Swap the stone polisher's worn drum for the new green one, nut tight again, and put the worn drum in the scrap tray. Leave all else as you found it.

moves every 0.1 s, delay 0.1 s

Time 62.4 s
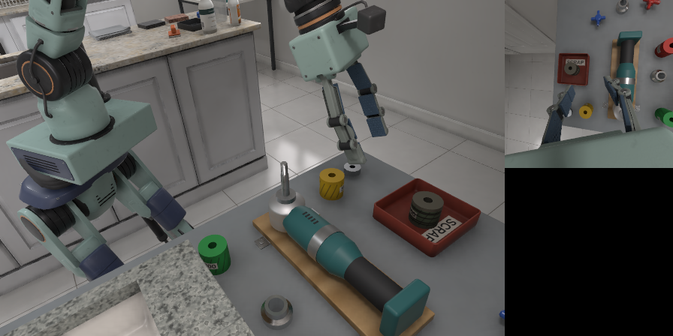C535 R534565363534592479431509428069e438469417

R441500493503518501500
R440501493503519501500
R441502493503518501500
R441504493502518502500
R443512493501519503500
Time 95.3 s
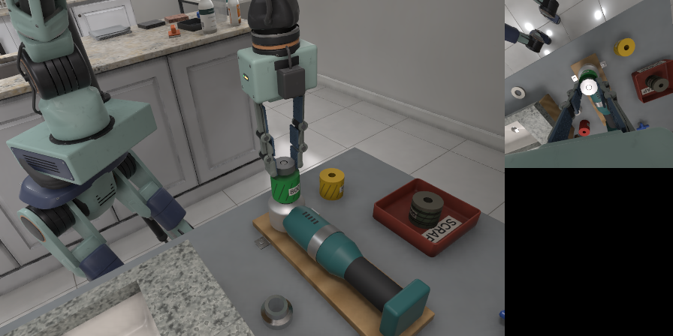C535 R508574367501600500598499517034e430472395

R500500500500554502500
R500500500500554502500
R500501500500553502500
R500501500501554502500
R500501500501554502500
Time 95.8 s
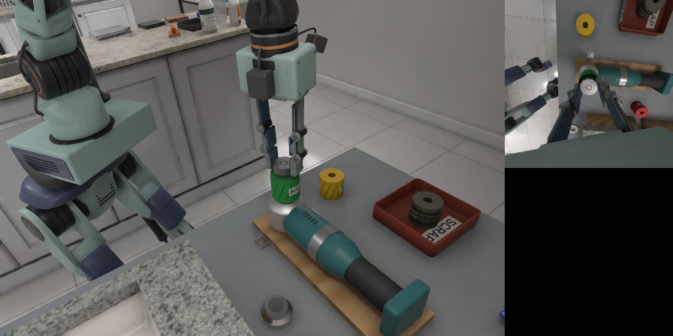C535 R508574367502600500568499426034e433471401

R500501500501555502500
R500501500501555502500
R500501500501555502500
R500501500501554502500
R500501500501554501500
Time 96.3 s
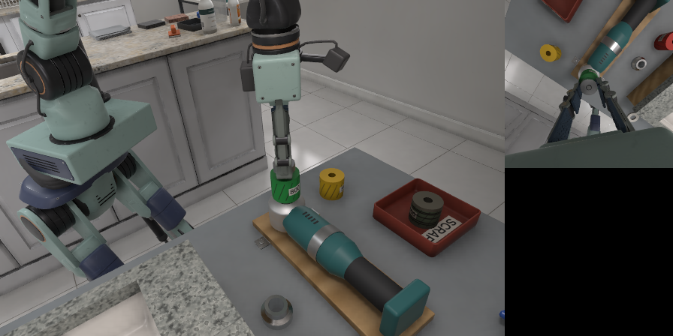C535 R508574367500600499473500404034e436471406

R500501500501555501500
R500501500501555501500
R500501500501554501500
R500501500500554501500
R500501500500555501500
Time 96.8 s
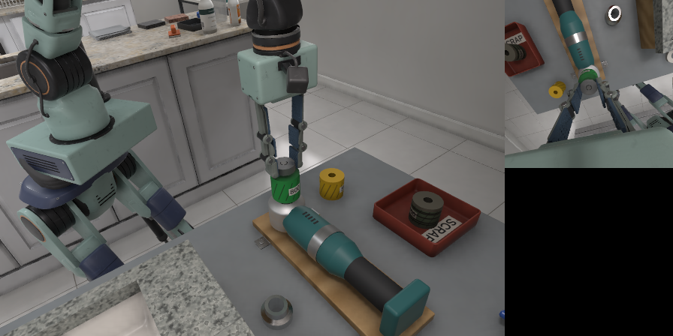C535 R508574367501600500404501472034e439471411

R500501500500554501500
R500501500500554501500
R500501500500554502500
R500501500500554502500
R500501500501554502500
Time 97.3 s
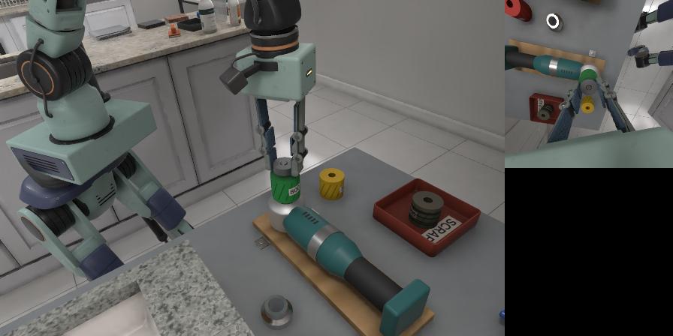C535 R508575367501600500425501566034e442472417

R500501500501555502500
R500501500501555502500
R500501500501554502500
R501501500501554502500
R501501500501553501500
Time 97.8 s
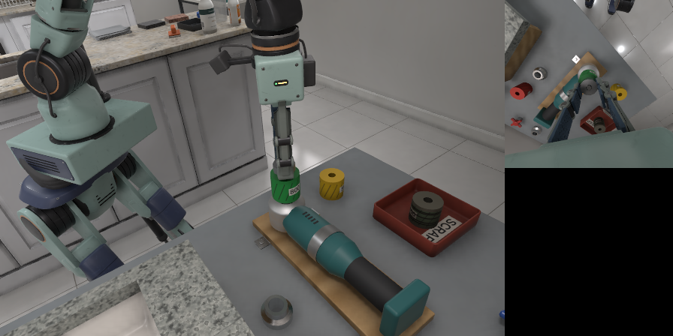C535 R508575367500600500517500599034e446474422

R500501500500542501500
R500501500500531501500e508506510
R500502499501525501500e514510516
R499503499501524501500e526521529
R500502499500519501500e527524531
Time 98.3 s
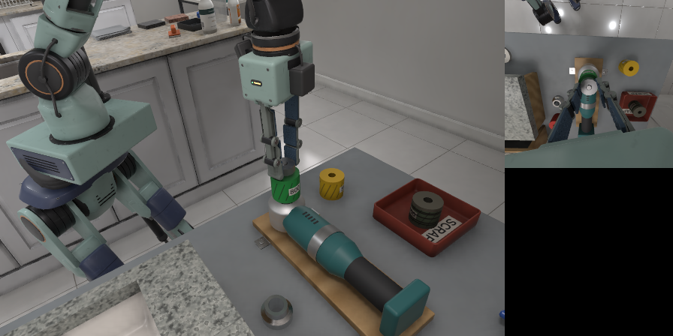C535 R508575368501600501570499571034e453479431

R501501499
hold
R500501499499500500500
hold
hold
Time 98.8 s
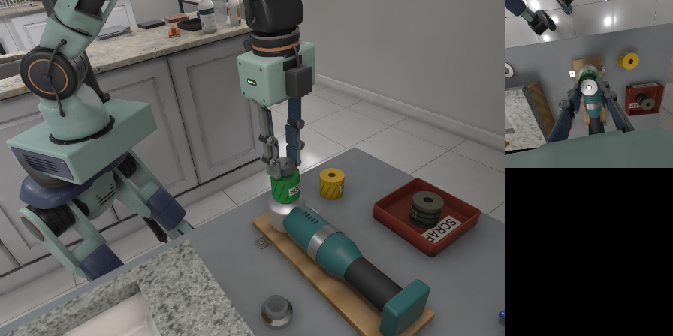C535 R508575368501600501576499565034e456482435

R500501499499485500518
R500501499499468500500e496497495
R500501499500455500500
R500500501500448499500
R500499500500445499500
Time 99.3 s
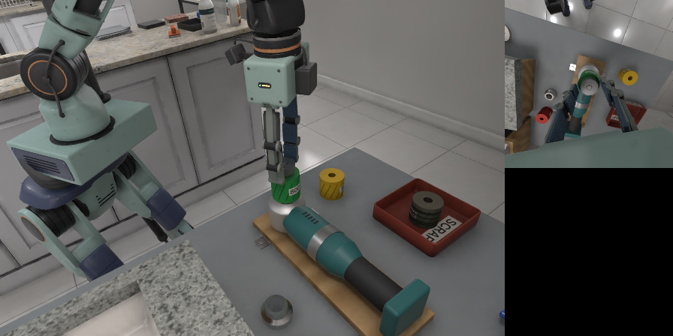C535 R508575367500600500526500597052e454479432

R500499500500444499500
R501500500500444499500
R500500500500444499500
R500500501500444499500
R500500501500443499500
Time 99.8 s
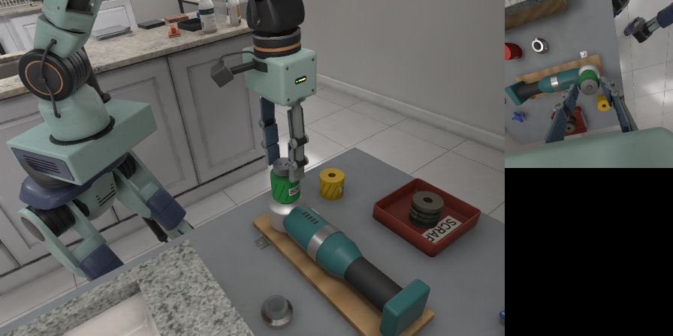C535 R508575367500600500429500571052e448475425

R500500500501444499500
R499500500501444499500
R500500500500444499500e494496492
R500499500500444499500
R500500500500445499500
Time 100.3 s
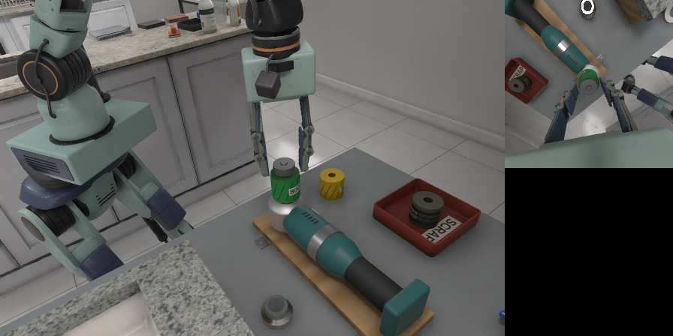C535 R508575368500600500404500473052e444473419

R500500499500445499500
R500500500500444499500
R500500501500444500500
R500500500500443500500
R500500500500443499500
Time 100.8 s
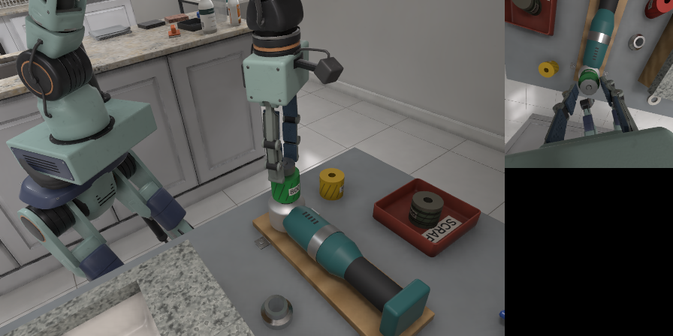C535 R508575367500600500474500403052e441472413

R500500500500444499500
R500500500500444499500
R500500500501444499500
R500500500501445499500
R500500500500444499500
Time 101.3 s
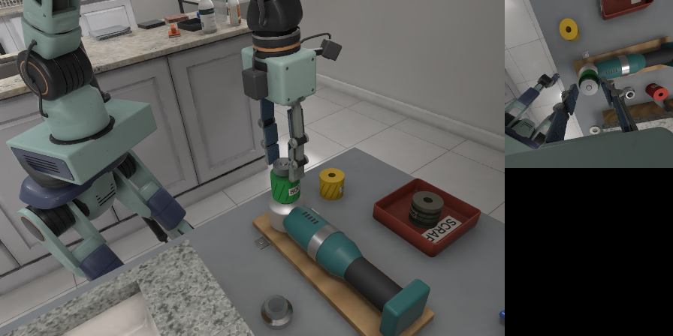C535 R508575367500600501571500429052e437471407

R500500500500443499500e496500494
R500499500500444499500
R500500500500444499500
R500500500500444499500
R500500500500444499500
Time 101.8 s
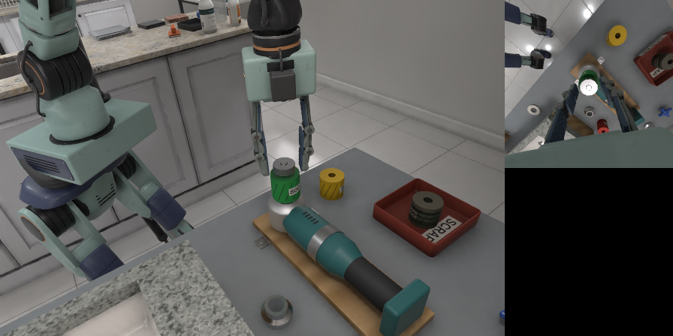C535 R508575367500600500596500527052e435471402

R500500500500445499500
R500500500500447499500
R500500500500459500500
R499501501500471500500e491505479
R499501501500478500500e484511463
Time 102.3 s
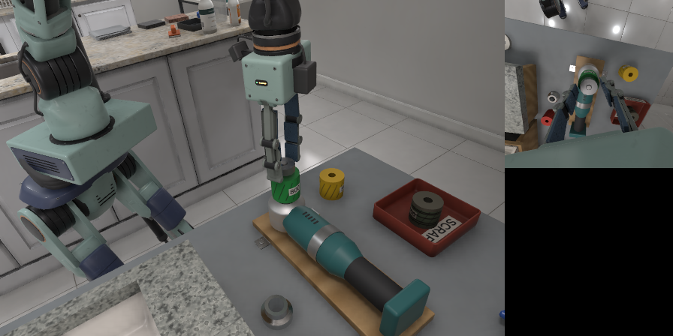C535 R508575368500600500544500590052e431473395

R499500499501479500500e480518453
R501499500501479499500e481525449
R502498500500486499500e486521463
R501498500500495499500
hold
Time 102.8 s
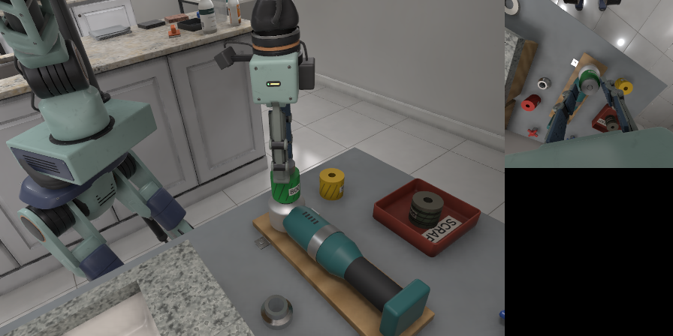C535 R508575367500600500518500598052e424482376

hold
R500500501500500500460
R500500501500500500460
R500500500500500500460e499504495
hold
hold
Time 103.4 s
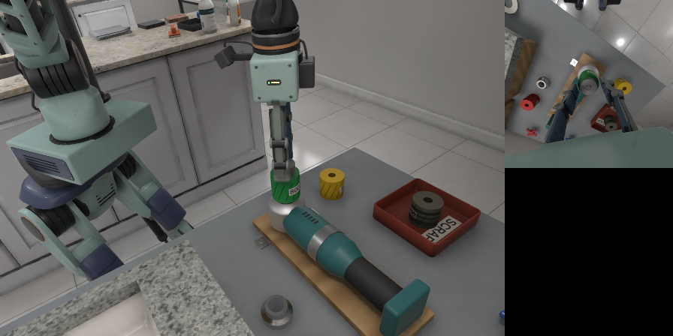C535 R508575367500600500518500598052e423483375

R501500501
R501500501500500500460
R500500500500500500460
hold
hold
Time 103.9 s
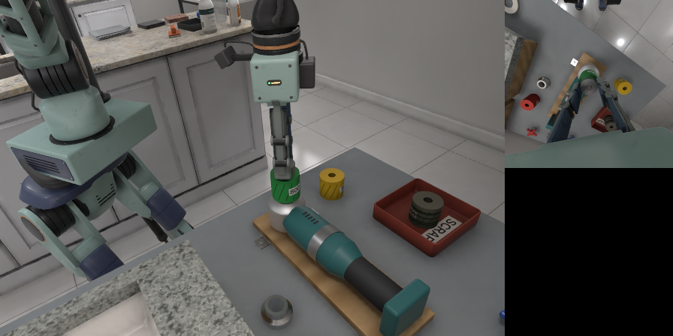C535 R508575367500600500518500598036e423483375

hold
R500500501500516500500e500500500
R500500501500538501500
R500500501500551501500
R500500501500554501500
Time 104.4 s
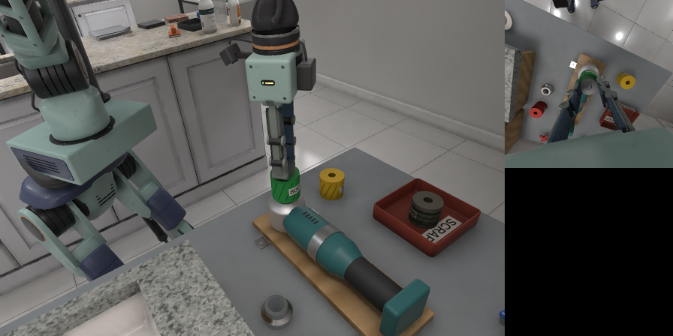C535 R508575367500600500551500586036e424481378

R500500501500554501500
R500500501500554501500
R500501500500555501500
R500501500500554501500
R500501500500555501500
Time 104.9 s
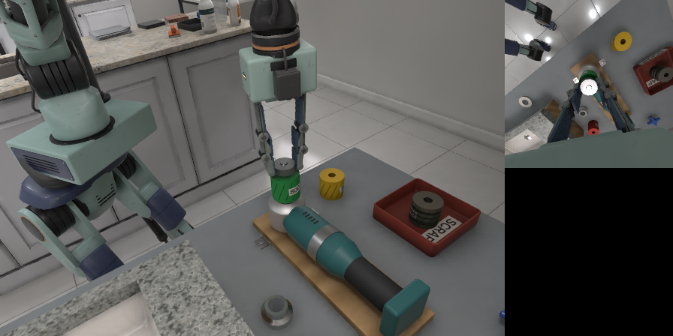C535 R508575367501600501600499502034e427476386

R500501500500554502500
R500501500500554502500
R500501500500554502500
R500501500501555502500
R500501500501555502500
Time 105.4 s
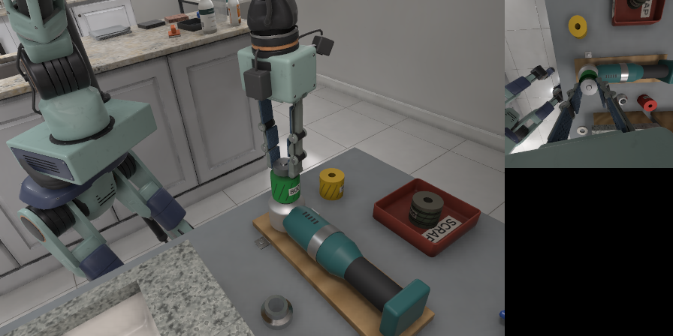C535 R508575367501600500555499416034e430473394

R500501500501554502500
R500501500501554502500
R499501501501555501500
R499501501501555501500
R499501501501554501500
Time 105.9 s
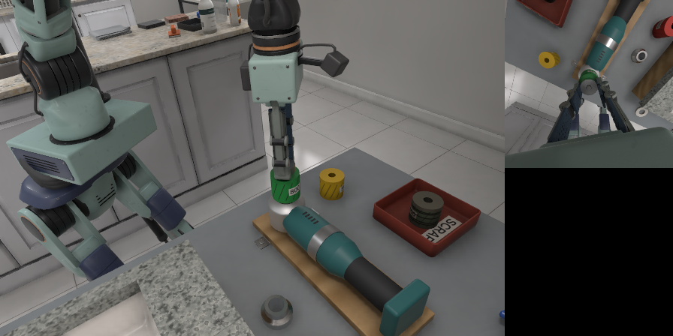C535 R508575367501600499458500409034e433471400

R500501501501554501500
R500501501501554501500
R500501501501554501500e505501505
R500501501501555501500
R500501501501554501500
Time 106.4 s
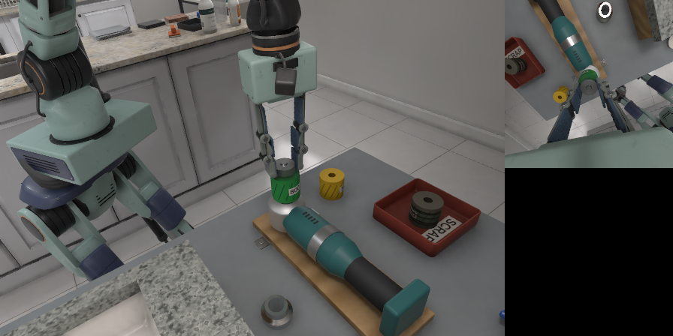C535 R508575367501600500401501488034e436471405

R500501501501554501500
R500502501501553502500
R501501501501548502500
R501501501501540501500
R501501501501535501500
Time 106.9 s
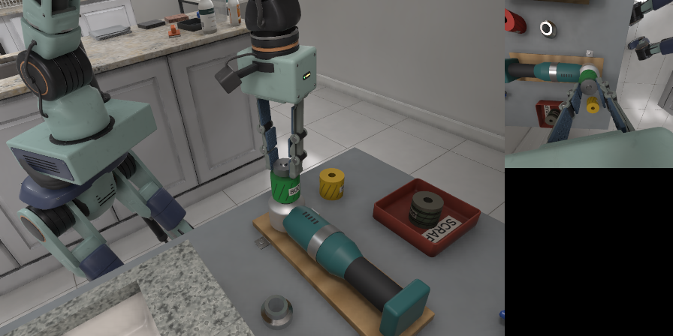C535 R508575367501600500432501574034e438471410

R501501501501533501500
R501501501501527501500
R501501501501519501500
R500500500500498500500
hold
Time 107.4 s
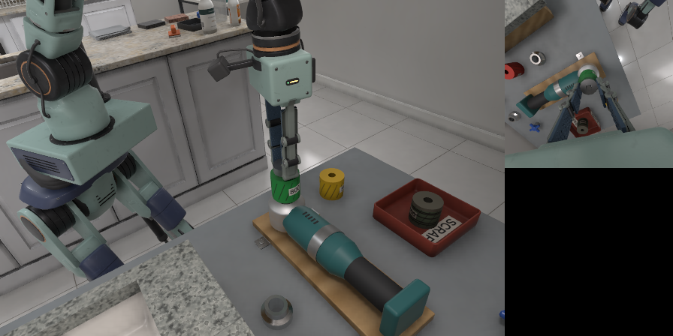C535 R508575367500600500470500595035e439471412

hold
hold
hold
R500500500500500500535
hold
hold
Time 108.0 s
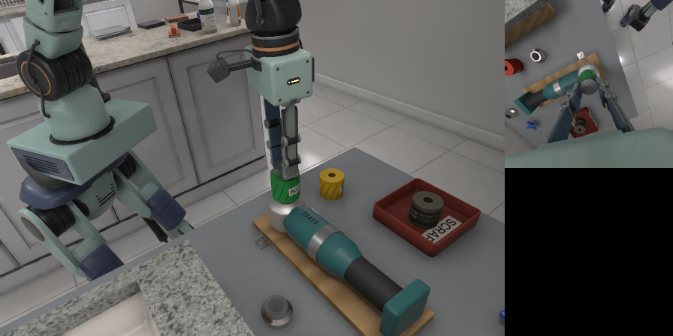C535 R508575367501600500463501593037e439471412

hold
hold
hold
R500499500
R500489500
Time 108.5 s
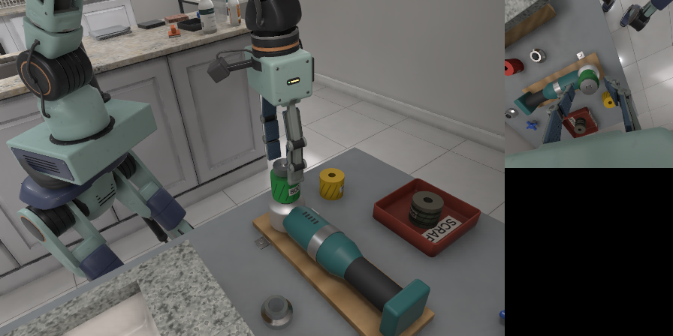C535 R508575367501600500463501593069e439471412

R499477500
R495463502497500495500
R491455505494500490500
R486453509492500486500
R484460509492500485500
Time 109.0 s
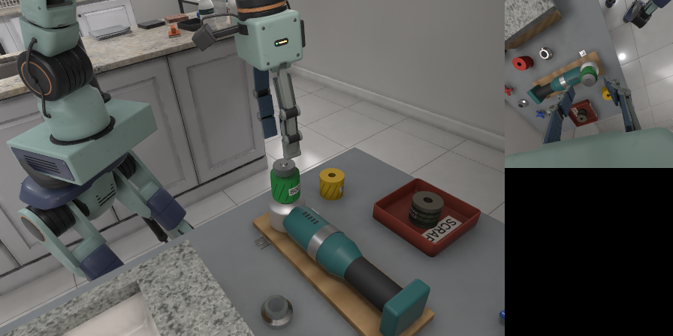C535 R505558369511599494463510593069e423462419

R487471507493500488500
R492481504495500492500
R497491502
hold
R500500500
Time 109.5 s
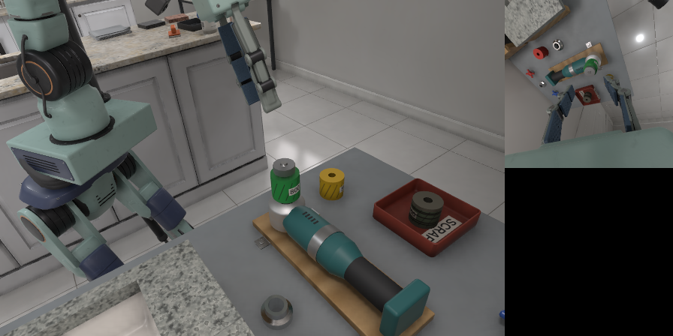C535 R500546372527595485466524591069e408457425

hold
hold
hold
hold
hold
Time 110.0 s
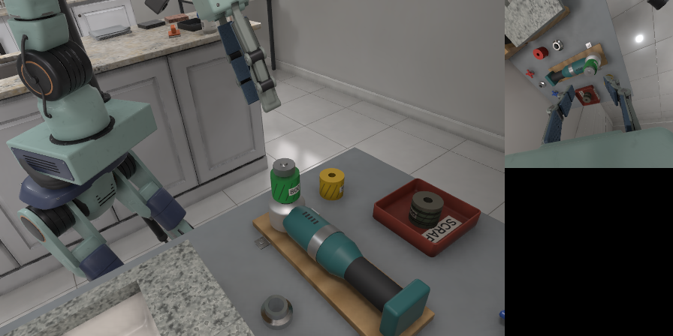C535 R500546372527595485466524591069e408457425

hold
hold
hold
